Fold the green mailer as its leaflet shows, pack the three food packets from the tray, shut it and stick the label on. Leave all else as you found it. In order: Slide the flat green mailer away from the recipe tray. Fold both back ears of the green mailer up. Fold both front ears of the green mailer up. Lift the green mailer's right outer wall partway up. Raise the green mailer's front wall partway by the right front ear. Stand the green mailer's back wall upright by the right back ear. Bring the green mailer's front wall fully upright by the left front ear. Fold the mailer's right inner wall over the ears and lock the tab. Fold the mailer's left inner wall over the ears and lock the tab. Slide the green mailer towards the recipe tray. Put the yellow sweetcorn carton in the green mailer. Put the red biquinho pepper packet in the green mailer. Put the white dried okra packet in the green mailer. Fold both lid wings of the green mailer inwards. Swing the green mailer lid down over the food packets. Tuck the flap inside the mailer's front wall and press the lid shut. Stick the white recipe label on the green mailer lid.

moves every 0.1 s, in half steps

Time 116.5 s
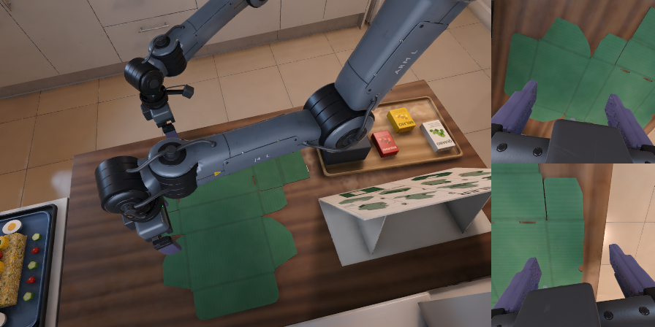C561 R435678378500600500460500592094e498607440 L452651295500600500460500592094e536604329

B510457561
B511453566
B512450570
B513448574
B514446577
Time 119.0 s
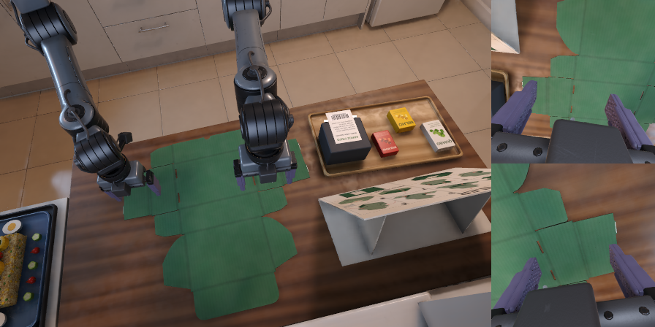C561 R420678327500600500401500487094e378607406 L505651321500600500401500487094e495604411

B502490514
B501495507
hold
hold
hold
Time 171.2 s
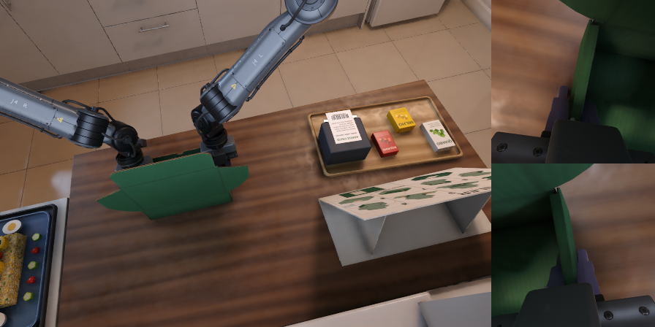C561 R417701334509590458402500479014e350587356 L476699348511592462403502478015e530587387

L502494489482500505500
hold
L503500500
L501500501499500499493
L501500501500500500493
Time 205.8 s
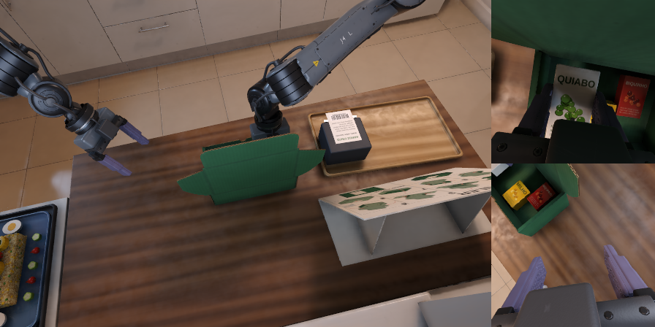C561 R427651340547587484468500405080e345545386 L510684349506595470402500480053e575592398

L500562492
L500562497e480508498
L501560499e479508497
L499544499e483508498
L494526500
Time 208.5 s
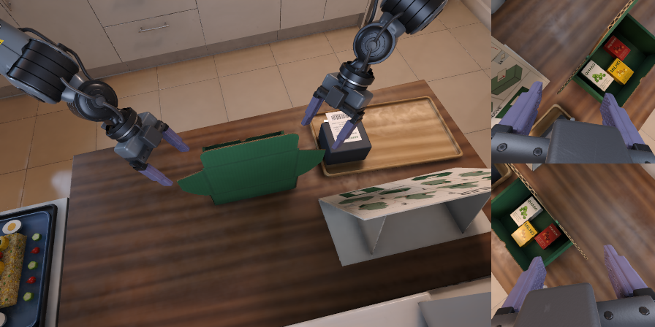C561 R455644328547587484468500405080e362546367 L537644345462587467434500575080e613555416

hold
hold
R517530499 L488530495
R533558500e537530477 L477558490e478526468
R534562502e540534477 L474562490
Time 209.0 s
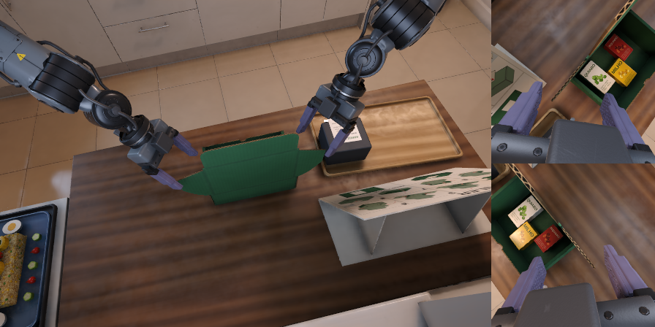C561 R459652329548587485468500405080e367550365 L534652344462587467434500575080e611558413

R525548496e535530483 L477548487
R518540498 L481540491
R514530499 L487530493
R510516501 L493516496
hold
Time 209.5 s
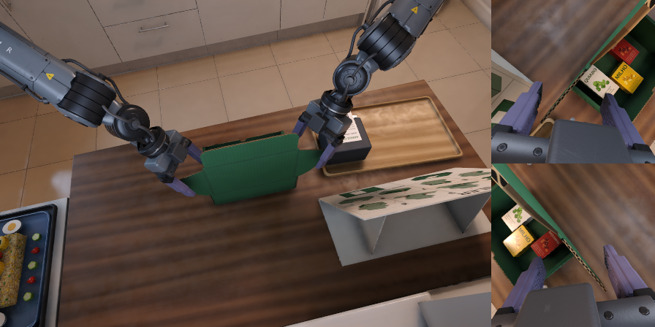C561 R464660329547587484468500405080e373556362 L530660342462587467434500575080e606563408

R500500500
R499500499500500500494 L500500500500500500494
hold
hold
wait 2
R500500500500500500494 L500500500500500500494
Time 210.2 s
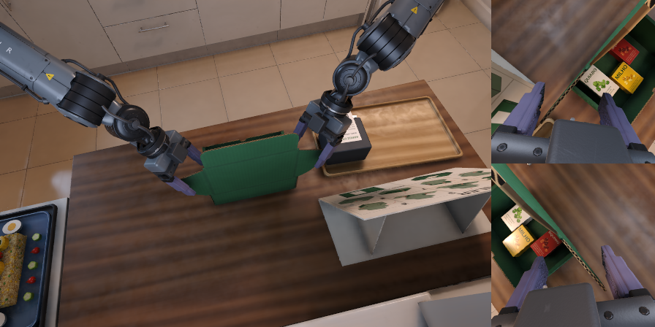C561 R464660329547587484468500405068e373556362 L530660342462587467434500575069e606563408

hold
R500500500500500500494 L500500500500500500494
hold
R500500500500500500494 L500500500500500500494
hold
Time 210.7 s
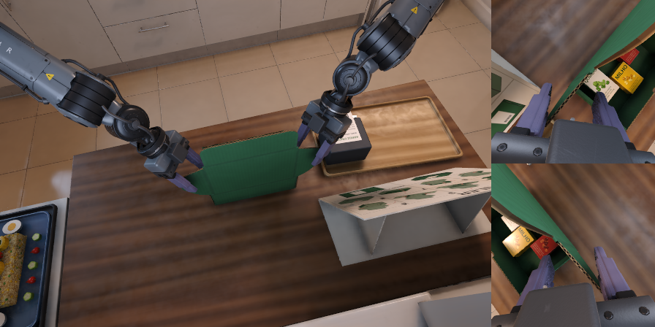C561 R464660329547587484468500405056e373556362 L530660342462587467434500575056e606563408

R500500500500500500494 L500500500500500500494
hold
R500500500500500500494 L500500500500500500494
hold
R500500500500500500494 L500500500500500500494
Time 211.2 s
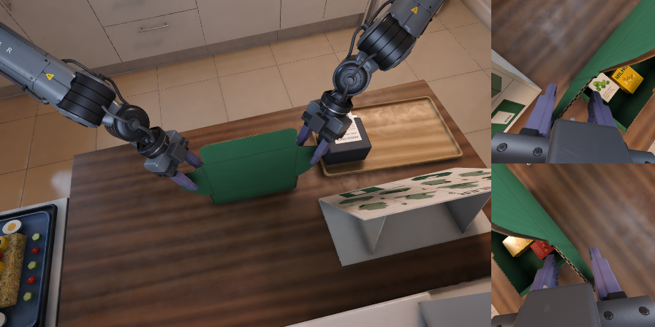C561 R464660329547587484468500405038e373556362 L530660342462587467434500575039e606563408

hold
R501500501500500500494 L500500500500500500494
hold
R500500500500500500494 L500500500500500500494
hold
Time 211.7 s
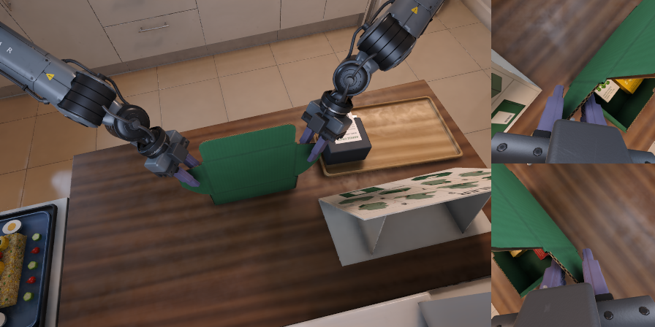C561 R464660329548587484468500405026e373556362 L530660342462587467434500575027e606563408

R500500500500500500494 L500500500500500500494
hold
R500500500500500500494 L500500500500500500494
hold
R499500499500502500494 L501500499500500500494
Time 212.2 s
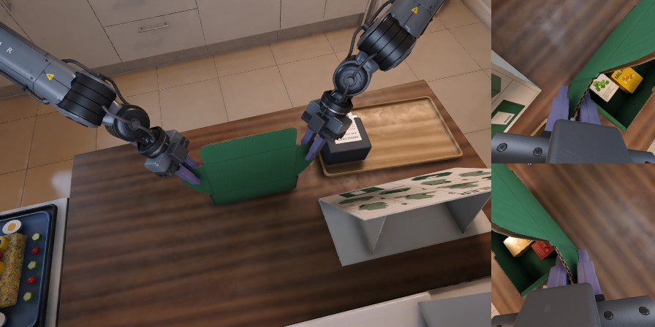C561 R464660329548586485469501405011e373556362 L529660342462586467434499575012e606563408

hold
R496500499499502501497 L503500500499498499497
hold
R496500499500500500497 L504502501500498500497
hold
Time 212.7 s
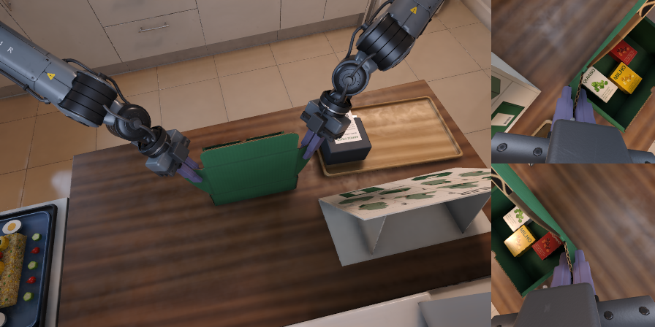C561 R464660329548586485469500405007e373556362 L529660342462586467435500576007e606563408

R494502497
hold
L506502500501498499497
hold
L507502501
hold
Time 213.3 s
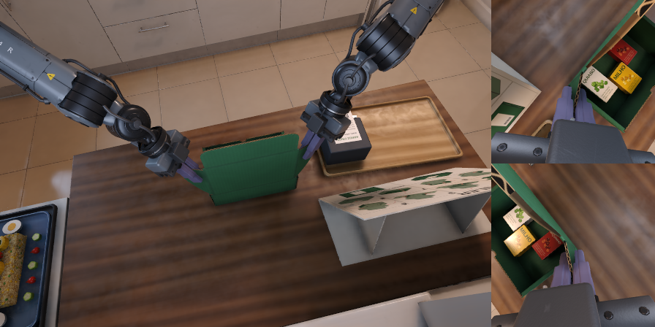C561 R464660329548587485469500405007e374556362 L529660342462586467435500576007e606563408

R494502500500508500500 L506502503500494500500
R496502507500526500500 L502502510500474500500
R498502514500548500500 L498502514501452499500
R501502517500562500500e499520507 L493502516501438499500
R503502514500568500500 L492502512500432500500
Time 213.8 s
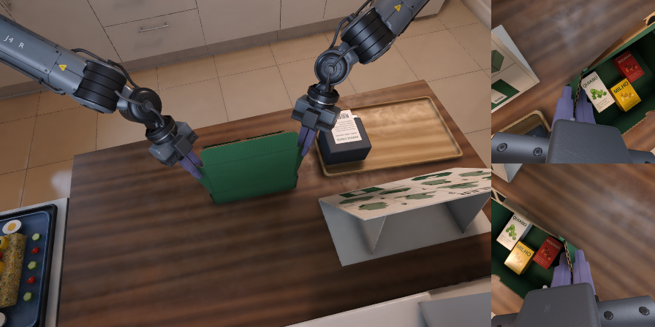C561 R465660332539586468437500422007e372559363 L527660345476586456412500547007e606567410

R509502511500572500500 L490502507500428500500e471532481
R510502510501574501500 L487502505501426499500
R513502507501572501500 L486502501501428499500
R514502505500564500540e562550492 L487502499500436500540
R510502504501538499540 L491502497499462501540
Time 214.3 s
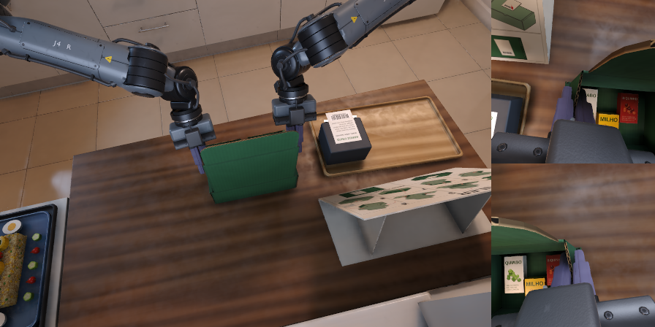C561 R468660334512586451403500475007e385571362 L524660346507586450401500486007e594580404

R506502500501512499540 L497502497501486501540
R503502500500500500540 L499502499501498501540
R501502501500500500540 L497500500500502500532
R503500500501500499537
hold
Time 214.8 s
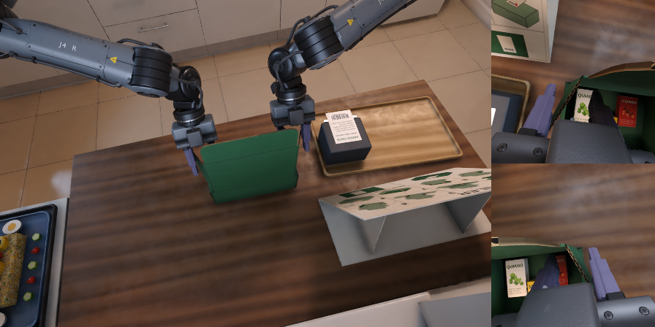C561 R468660334512586451403500477047e386573362 L524660345508586451401500484048e592582403

hold
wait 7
L499502501
hold
hold
hold
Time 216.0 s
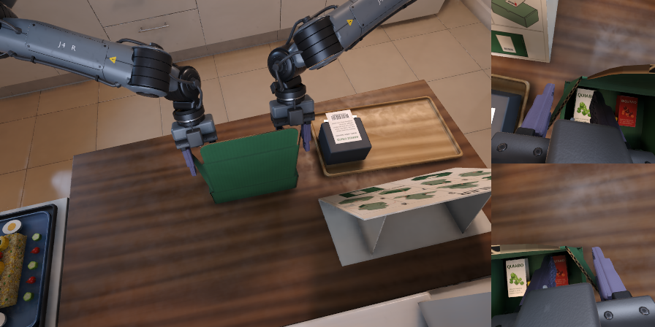C561 R468660334512586451403501477051e386573362 L523660346508587451401500484050e592582403

R483494512496474499500 L509494517494524500500
R467486527490450496500 L520486535490550502500
R456484530487440493500e401432528 L531484546487560502500
R450484522487436491500 L540484540485564505500
R441486508487434488500 L549484529482566508500e570432584
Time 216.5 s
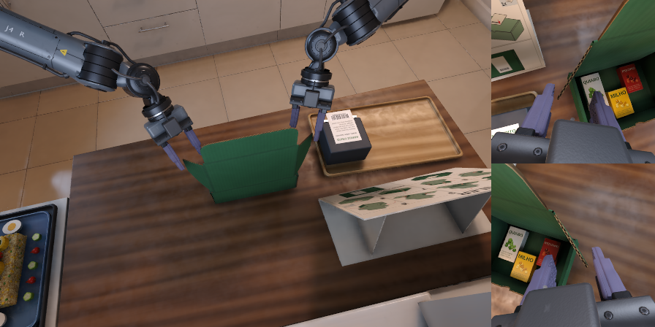C561 R458657339540581456425501434050e366560368 L531657355480581444405499532050e609566415

R438490499488432486500e415468568 L557488521482568508500
R446496482487432485500e438476555 L557494504483568509500
R456500465490434485500 L553500484483566512500
R473502450494432483500 L544502464488566513500
R488504442495432482500 L534504449489568515500
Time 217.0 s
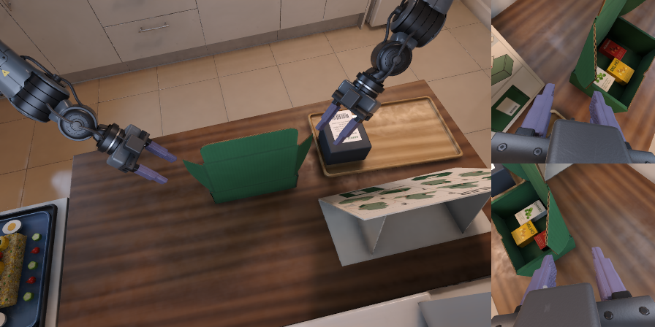C561 R446656331571569486480500402050e354553376 L545657351441569459443500582050e617555427

R509506440494434483500 L513504439489568515500
R528504444495434485500 L495504438491566513500
R527502462497454489500 L490502455492546509500
R512498484498482496500
L499504507501502501500
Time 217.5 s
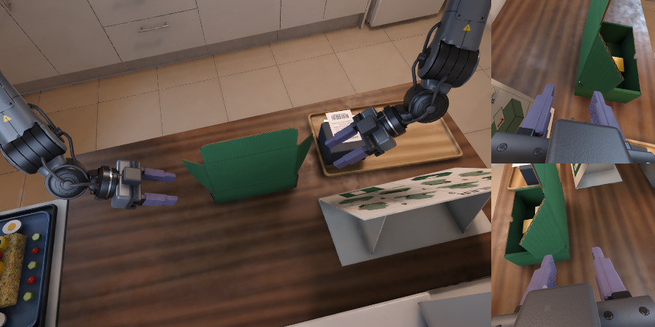C561 R450657321577562514520497402050e372557363 L545658340423562483480503598050e608558408

hold
R500500497 L500498497
hold
hold
hold
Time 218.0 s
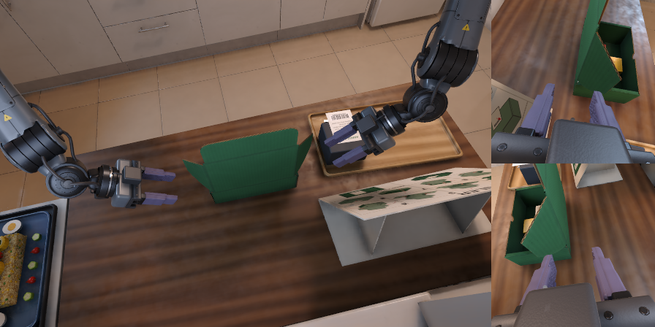C561 R450657321577562514520497402050e372557363 L545657340423561483480503598050e608559409

R500500500
hold
R500500503
hold
R500500500
R506500503 L494500500
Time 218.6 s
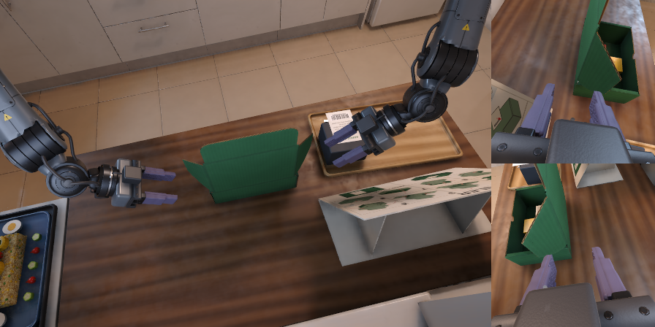C561 R450657321577562513520497402050e371557363 L545658341423561482480503598050e608559409

R523500516 L479500505499500499500
R539500528499500499500e503498497 L461500510499502499500e497498494
R548500528 L449500507e492500488
R549500524 L446500502e491506489
R545500525 L451500506e493506493
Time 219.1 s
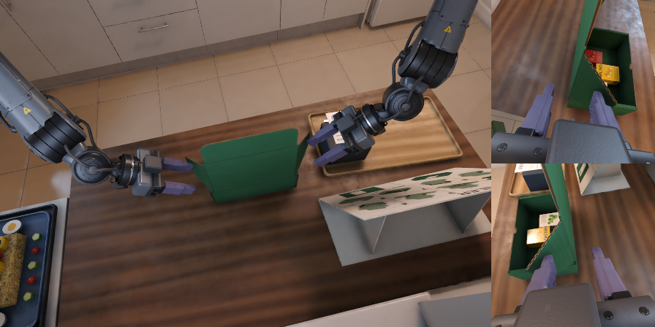C561 R462657328578562513520496402050e373557362 L533658342423562483481504598050e607559407

R539502528 L454500512e494506495
R542502523 L452502507e491508492
R544500517 L452500499e487508485
R541498506 L463498490
R528498496 L475498485
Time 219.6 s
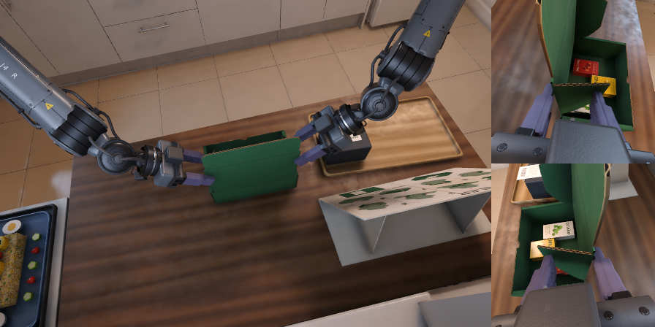C561 R472657332578561513520496402051e377559361 L522658342423562483481504598050e604561403

R514500494 L487500491
hold
hold
R500500500500502500494 L500502500499500501494
hold
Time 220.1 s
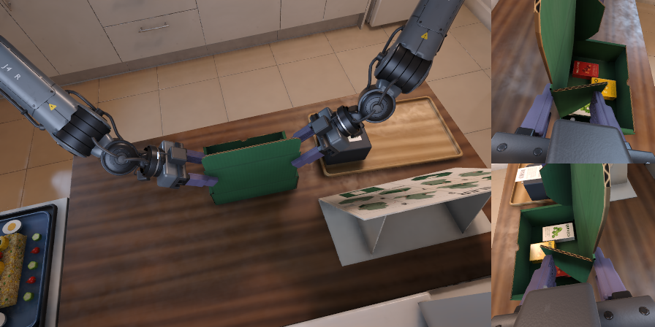C561 R473657332578561513519496402051e378559360 L521658341423561483481504598050e603562403

L500500500
hold
R500500500500500500494
L500500500500498500494
R500500500500500500494
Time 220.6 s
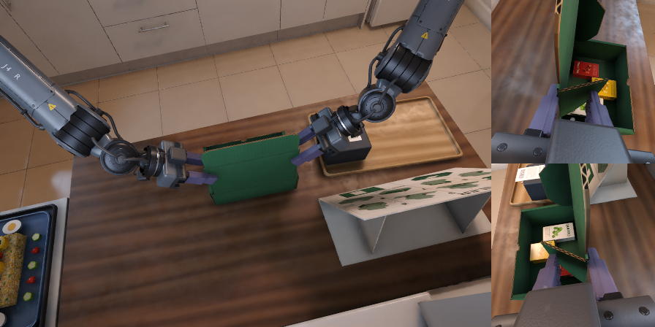C561 R473657332578561513519496402034e378559360 L521658341423561482480504598038e603562403

L500500500500500500494
R500500500500500500494 L499500499
L499500499500500500494
R501500501500500500494 L499500499
L497500500500500500494
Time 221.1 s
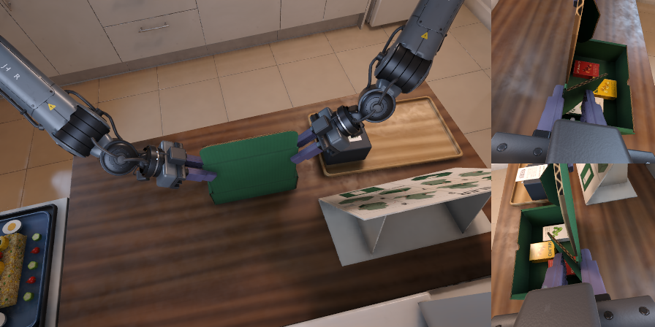C561 R473657332578562513520496402022e378559360 L521658341423561482481504598022e603562403

R501500501500500500494
R501500499 L497500500500500500494
R501500499500500500494
L500500500500500500494
R501500501500502500496 L500500500
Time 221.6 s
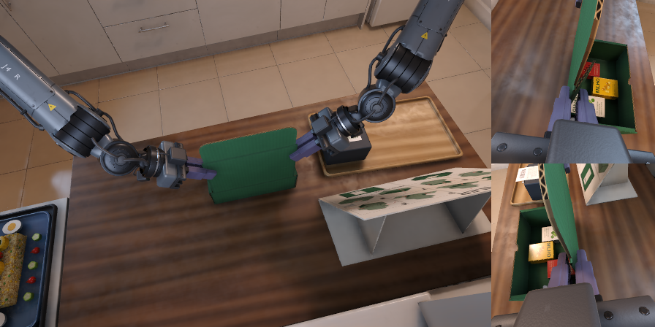C561 R473657332578562513520497402008e378559360 L521658341423562483481504598011e603562403

L500500500500500500496
R500502500499500499497
L500500500500498500497
hold
hold
hold
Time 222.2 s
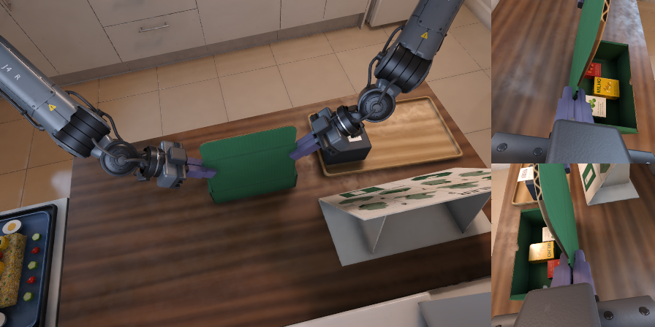C561 R473657332578561515521497402007e378559360 L521658341423562482481505598004e603562403

hold
R499502504490504499500 L497502506494498500504
R498504511483504498500 L496504513486498498500
R497506521474504495500 L494506524476498497500
R495508528466504493500 L493508531469498495500
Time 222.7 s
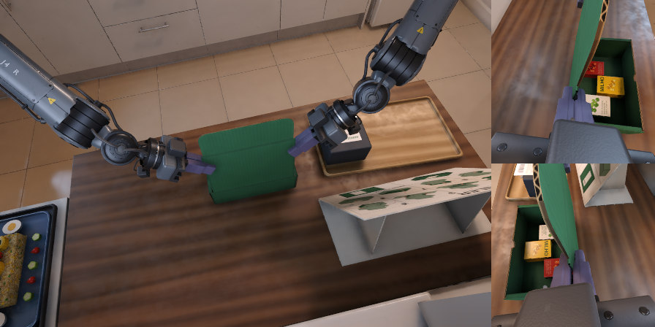C561 R473658336579561505520482404007e374559362 L520658345425561473482520596005e606562406

R494512533461504491500 L493512537464498494500
R494514533460504490500e462530538 L493514534464498494500
R494516530460502490500e468538541 L493516534466498496500
R494518530461502491500e477538536 L493518534466500496500
R494520527461502491500e487540532 L493520531466500496500
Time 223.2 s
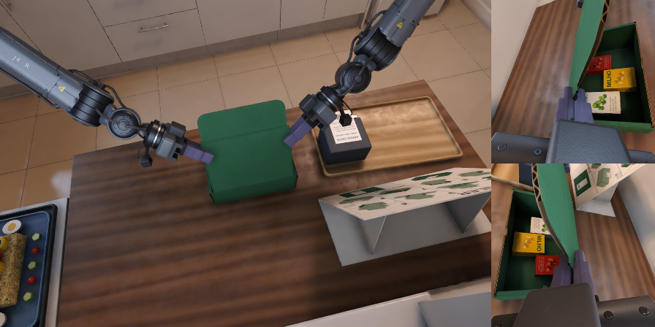C561 R471662345583554485518448416007e366566371 L519662354429552453485554583005e609567416

R494522527461502489500e491544530 L493522531466500496500
R497522524463502490500e496550534 L493522529466500496500
R497522521466502490500e497552538 L494522524470500497500
R496520516470502491500e501546534 L495520520474498498500
R496516513476502494500e505538524 L496518516479500499540
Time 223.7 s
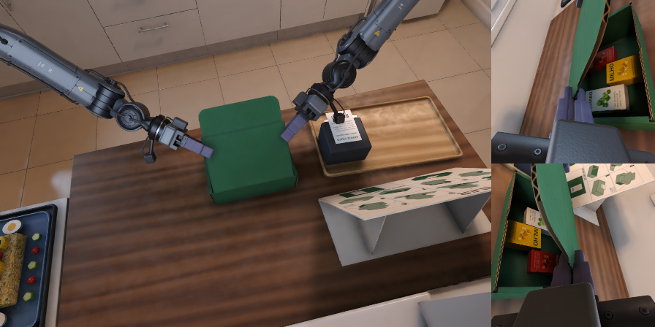C561 R470667351586541470514424436007e364577379 L517668360432540438488577563005e605578421

R497508506486502495500e505522513 L497510509489500500540
L499502504499500501540
L499500501503500503540
R503500500 L499500499501500501533
L499500499
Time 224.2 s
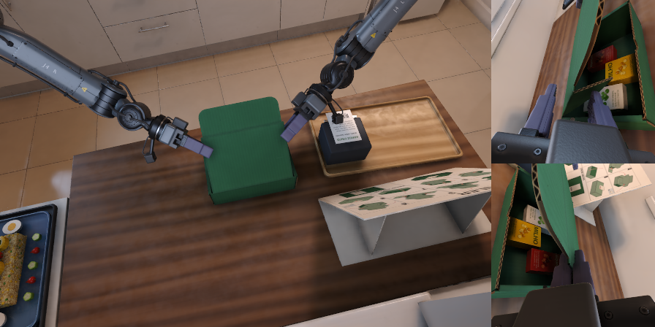C561 R469668351586539468513422439007e365580381 L517668361432538437489579560045e604580421

hold
hold
hold
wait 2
L511500502
L523500505
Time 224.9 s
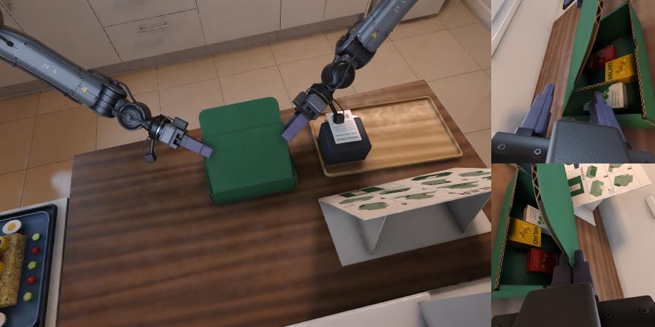C561 R469668351586539468513422439007e365580381 L518668361432538437489579560050e605580422

L537500507e512486508
L545494504e516480509
L553468484e527462512
L545442466501500501494e533446512
L503428467504498501500e526450502
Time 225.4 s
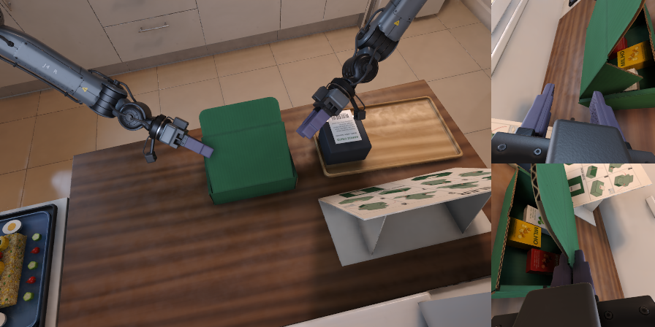C561 R469668351586540468513422439007e365580381 L530659357432538437488578561050e611571425

L454430482510496498500
L417444504514496497500
L403456522514496497500
L398464531515496498494
L396468526515494498500e472520457
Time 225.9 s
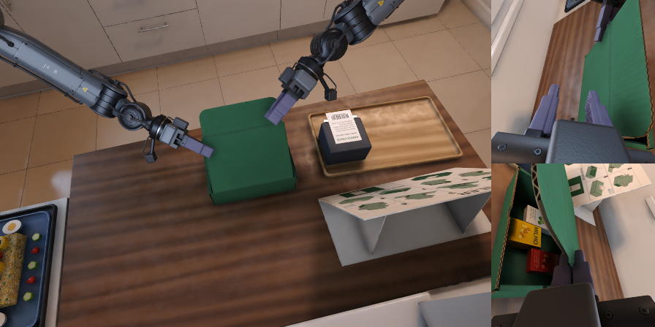C561 R469668351586539468513422439007e365580381 L506646360436548440487570570038e611568421

L393478518517494497494e457528441
L389490511517496497500e442538433
L387494507517496497494e431542430
L389498508518494498500e421542432
L393512518518494498494e416546444
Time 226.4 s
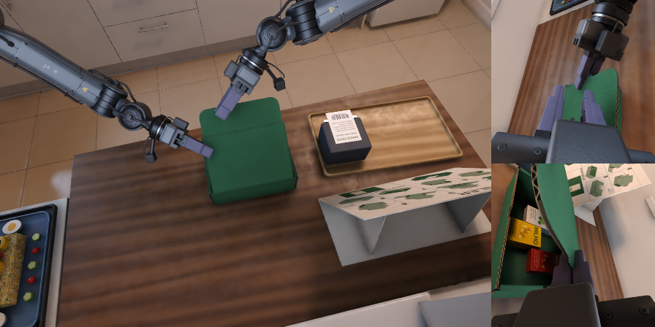C561 R469668351586539468513422439007e365580381 L475644364440559446484557580020e594578402

L405526526515496498500e418548459
L443520520510496498494
hold
L503500500500500500495
hold
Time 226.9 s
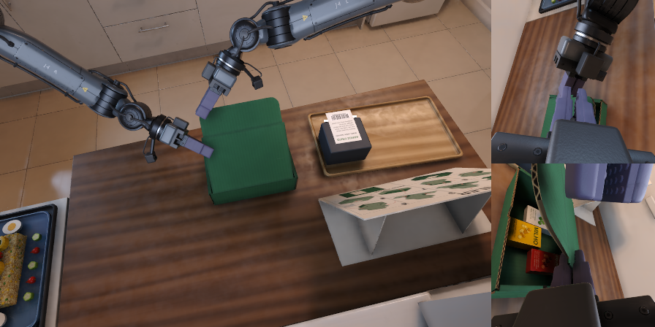C561 R469668351586539468513422439007e365580381 L465647367442563448483553583008e583585397

L500500500500502500497
hold
hold
L499510507499500499500
L493522516496502499500
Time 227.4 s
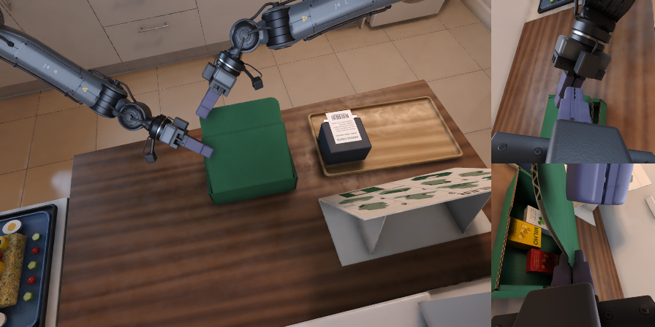C561 R469668351586539468513422439007e365580381 L464648368442563448484554583000e582585397

L492528520493502499500
L495528520489502498500
L496538519486500498500
L496548516481500496500
L500556506479500497500e464536515
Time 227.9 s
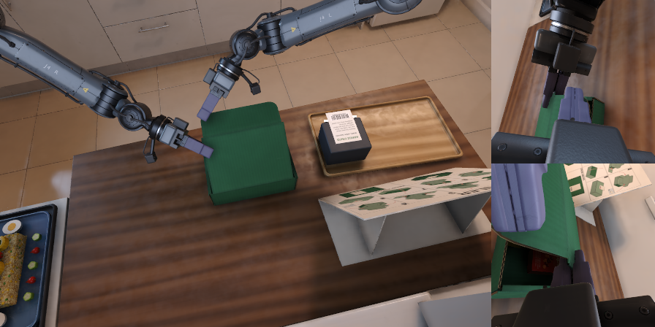C561 R469669351586539468513421440007e365580381 L463658372443556441486565575000e577593401

L504560493477500495500e464532513
L506556479477500495500
L506548470477500495500e474530519
L507536466480500495500e481528526
R500498503500500497500 L507526466483500495500e484520520
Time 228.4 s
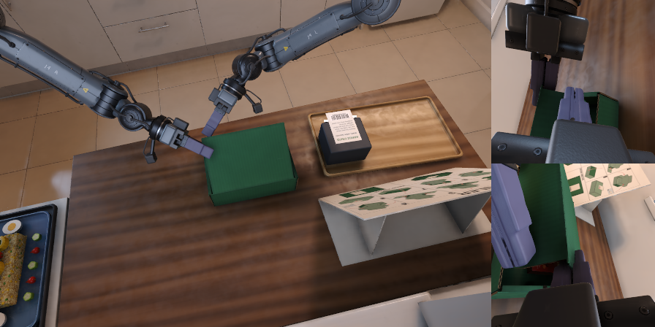C561 R469669351586539467513421440007e365580381 L464670366444544430489580559000e569602406

R500502506493500496500 L506524476487498496500
R499512513484500496500 L504526490
R496518519479500494500 L501530501
R496522519476498494500 L500530506
R498522517476498494500 L499528510504500498500
